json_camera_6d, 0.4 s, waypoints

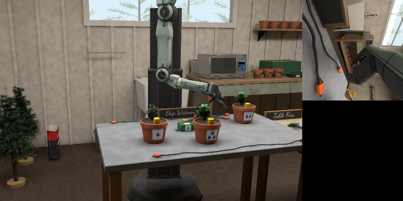R 527 41 2009, 73 58 35, -22 -28 93, 14, tips 20 33 149, 21 79 150, 8 52 89, -13 49 80. Base. Camera 543, 0 -98 -21
{"arm": {"position": [0.527, 0.041, 2.009], "rotation": [-0.644, 0.761, 0.079, -0.220, -0.284, 0.933], "gripper": 0.014, "thumb": [0.020, 0.033, 0.149], "index": [0.021, 0.079, 0.150], "middle": [0.008, 0.052, 0.089], "ring": [-0.013, 0.049, 0.080]}, "base": [0.000, 0.000, 0.000]}

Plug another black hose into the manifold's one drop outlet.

{"arm": {"position": [0.551, 0.099, 2.040], "rotation": [-0.643, 0.761, 0.086, -0.211, -0.284, 0.935], "gripper": 0.014, "thumb": [0.020, 0.033, 0.149], "index": [0.021, 0.080, 0.150], "middle": [0.008, 0.052, 0.089], "ring": [-0.013, 0.049, 0.080]}, "base": [0.000, 0.000, 0.000]}
